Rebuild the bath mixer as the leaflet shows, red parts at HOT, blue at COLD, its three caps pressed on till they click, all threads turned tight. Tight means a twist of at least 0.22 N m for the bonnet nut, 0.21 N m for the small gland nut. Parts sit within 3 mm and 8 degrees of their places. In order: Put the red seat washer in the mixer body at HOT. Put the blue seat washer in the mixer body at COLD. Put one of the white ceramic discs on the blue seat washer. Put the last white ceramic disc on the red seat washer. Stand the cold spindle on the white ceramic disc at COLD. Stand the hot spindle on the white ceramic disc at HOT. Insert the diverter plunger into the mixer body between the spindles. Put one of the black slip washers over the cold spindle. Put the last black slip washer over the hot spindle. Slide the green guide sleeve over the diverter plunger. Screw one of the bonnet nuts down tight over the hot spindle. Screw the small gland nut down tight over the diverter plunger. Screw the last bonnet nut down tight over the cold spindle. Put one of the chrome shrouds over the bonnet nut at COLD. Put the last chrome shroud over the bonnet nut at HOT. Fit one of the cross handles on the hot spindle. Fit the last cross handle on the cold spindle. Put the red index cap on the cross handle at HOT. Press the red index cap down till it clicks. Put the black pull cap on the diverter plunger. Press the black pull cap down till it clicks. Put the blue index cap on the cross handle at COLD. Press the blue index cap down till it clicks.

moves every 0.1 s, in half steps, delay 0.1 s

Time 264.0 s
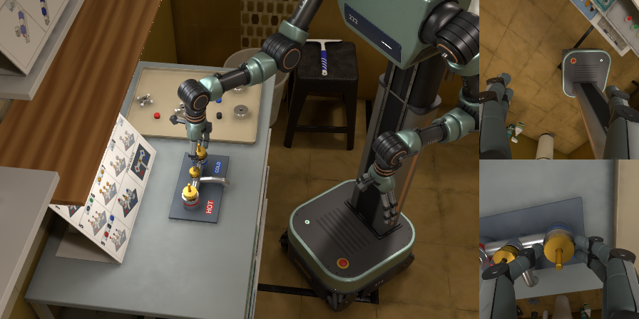C549 R468828539500600500527500596043t500469646i512529647m488529647e531771587 L597837498500600502452498588126t500575645i512426647m488426647e667782535

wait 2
R502482500t500495500i500505500m500505500
R502464500
R504442502
R508428510
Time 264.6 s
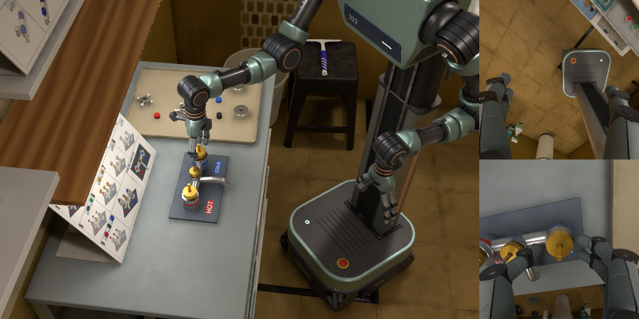C549 R468823539500600500527500596051t500465646i512533647m488533647e531771587 L597837498500600502452498588126t500575645i512426647m488426647e667782535

R524436539500498500500
R541458570500494500500
R552488590500490500500
R554514596502486500500
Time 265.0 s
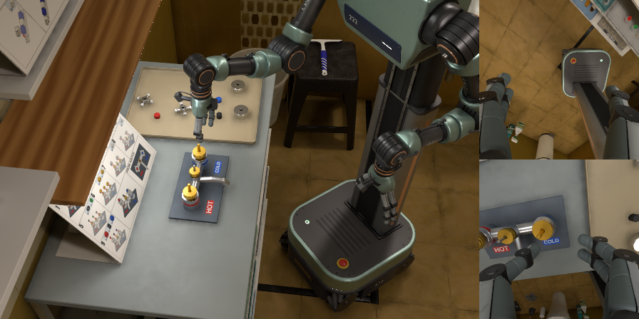C549 R473812549499600499524501597052t500465646i512534647m488534647e535775591 L597837498500600502452498588126t500575645i512426647m488426647e667782535

R554530596502486500500
R552536590500488498500
R554542590500488498500
R551544588502486500500
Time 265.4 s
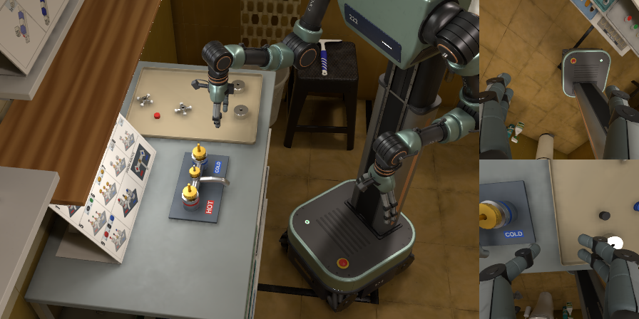C549 R486820572500600499513501599052t500465646i512534647m488534647e549787613 L597837498500600502452498588126t500575645i512426647m488426647e667782535

R552546590502486500500
R547546586500488500500
R543542574500488500500
R536536563500488498500
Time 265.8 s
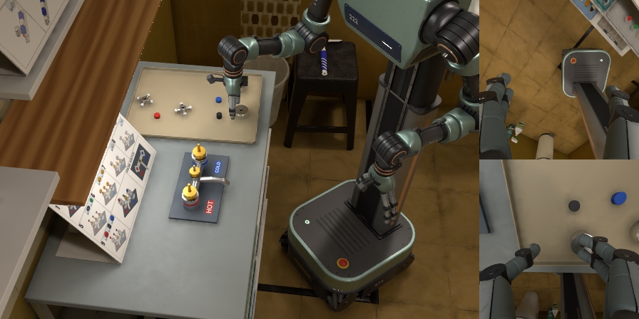C549 R495829589499600500505500600052t500465646i512534647m488534647e557789631 L597837498500600502452498588126t500575645i512426647m488426647e667782535

R526524545500490498500
R517516529500492500500
R509508514
R504502502500498500500
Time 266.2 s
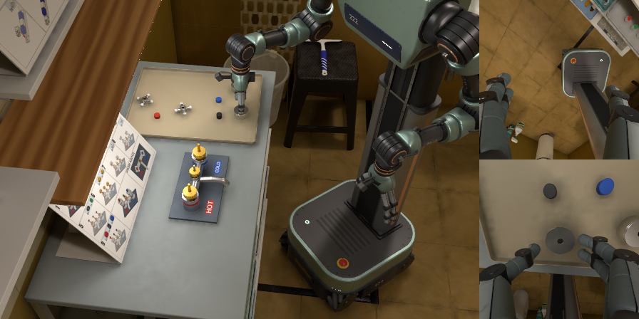C549 R500834598500600499497501600052t500465646i512534647m488534647e562787646 L597837498500600502452498588126t500575645i512426647m488426647e667782535

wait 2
R500498500
hold
R500504500
R500512498
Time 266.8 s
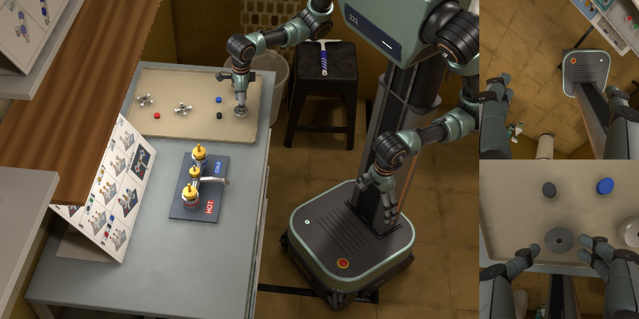C549 R500834598500600499497501600052t500465646i512534647m488534647e562787646 L597837498500600502452498588126t500575645i512426647m488426647e667782535

R500522498
R500528498
R502528500
R502524500
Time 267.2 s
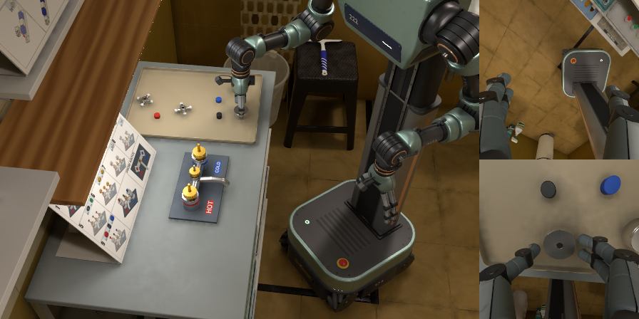C549 R500839598500600499497501600052t500465646i512534647m488534647e563787645 L597837498500600502452498588126t500575645i512426647m488426647e667782535

R500518500
R500510498
hold
R502500498
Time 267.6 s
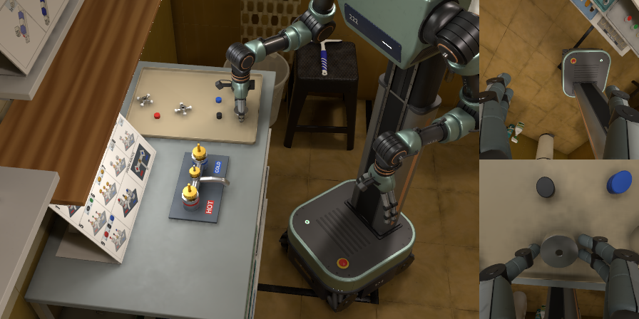C549 R500843598500600499497501600052t500465646i512534647m488534647e564788644 L597837498500600502452498588126t500575645i512426647m488426647e667782535

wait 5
R500500498
hold
hold
hold
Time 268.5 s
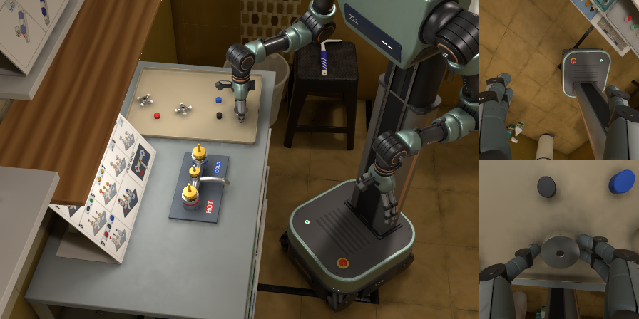C549 R500843598500600499497501600052t500465646i512534647m488534647e564788644 L597837498500600502452498588126t500575645i512426647m488426647e667782535

R502498500t500505500i500495500m500495500
hold
R502498500t500505500i500495500m500495500
Rt500505500i500495500m500495500
Rt500504499i500498499m500498499
Rt500510497i500493498m500493498
Rt500516495i500489497m500489497
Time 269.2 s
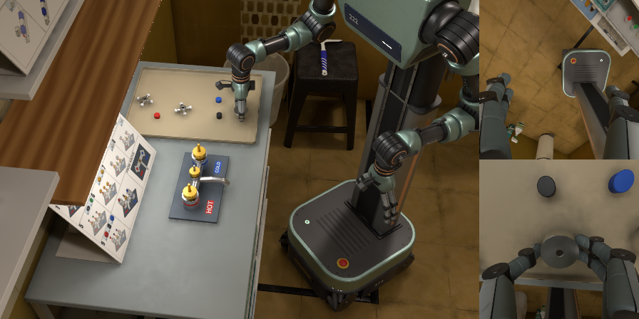C549 R500843598500600499497501600044t500469646i512530647m488530647e564788644 L597837498500600502452498588126t500575645i512426647m488426647e667782535

Rt500517495i500487497m500487497
Ri500487497m500487497
R502490498
R500480496i500487497
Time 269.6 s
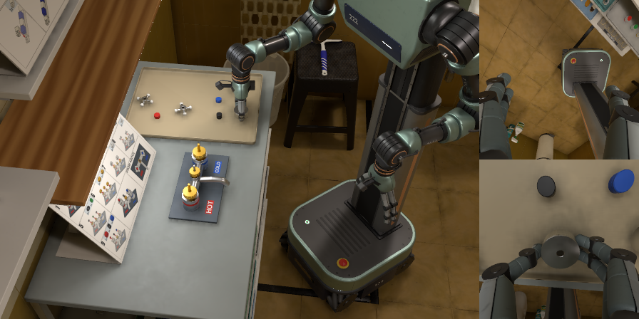C549 R500843598500600499497501600041t500471645i512529646m488530646e564788644 L597837498500600502452498588126t500575645i512426647m488426647e667782535

R493466486502498500500m500487497
R485454471
R472448447502496500500
R461448427500492500500
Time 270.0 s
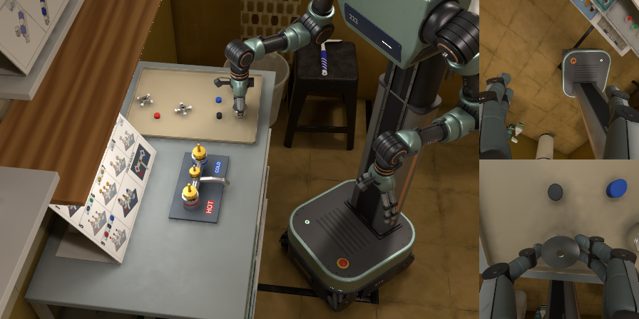C549 R498836595500600500496500600041t500471645i512529646m488529646e562789640 L597837498500600502452498588126t500575645i512426647m488426647e667782535

R455448416500486500500
R455452416502484500500
R455454414500482500500
R455456416500482500500
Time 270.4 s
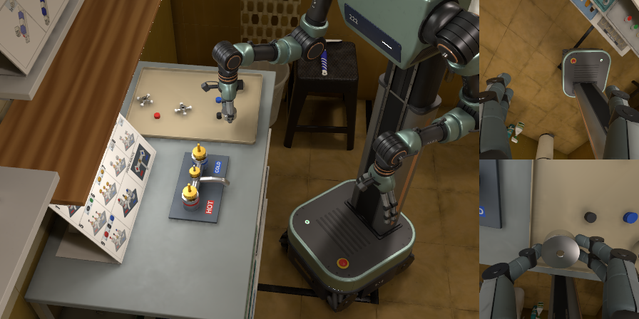C549 R489826578500600501487499599041t500471645i512529646m488529646e553789619 L597837498500600502452498588126t500575645i512426647m488426647e667782535

R455458416500482502500
R455460414500482502500
R452462410500482502500
R455466414500482500500
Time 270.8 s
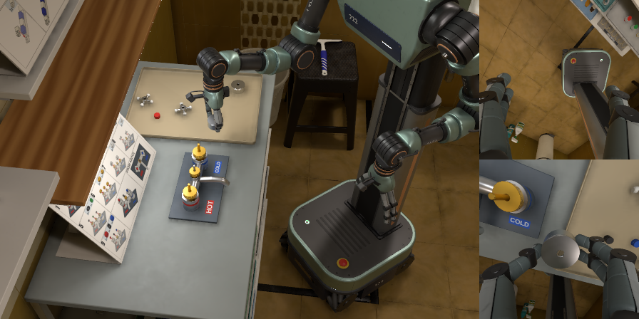C549 R479817559500600501474499596041t500471645i512529646m488529646e542782599 L597837498500600502452498588126t500575645i512426647m488426647e667782535

R457476420498482500500
R465488433498484502500
R478502457498486502500
R489512478498490500500
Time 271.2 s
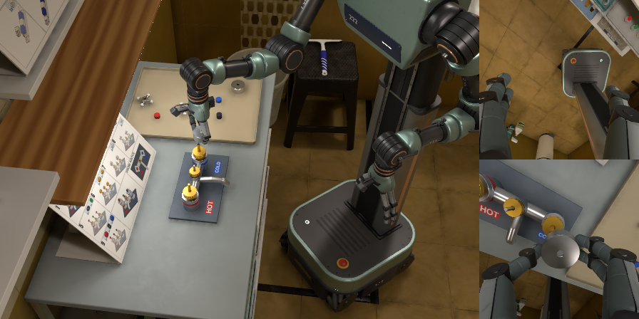C549 R469812542500600501461499592041t500471645i512529646m488529646e532771586 L597837498500600502452498588126t500575645i512426647m488426647e667782535

R498510492500494500500
hold
hold
hold
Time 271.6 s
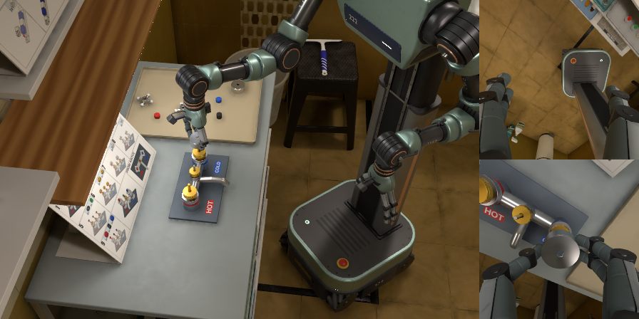C549 R467814539500600501456499590041t500471645i512529646m488529646e530769585 L597837498500600502452498588126t500575645i512426647m488426647e667782535

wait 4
R502500502
R502502502
R502506502
R502508500
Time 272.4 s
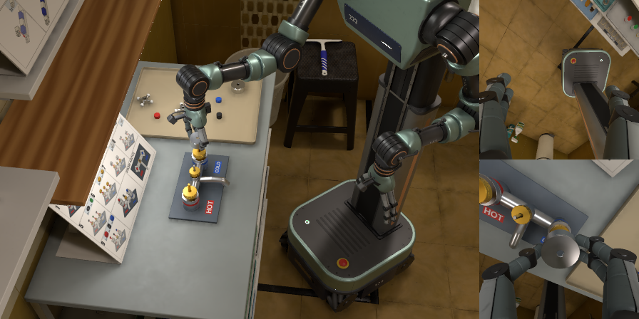C549 R467815539500600501456499590041t500471645i512529646m488529646e531770585 L597837498500600502452498588126t500575645i512426647m488426647e667782535

R502512500
R502514500
R504514502
R502512502
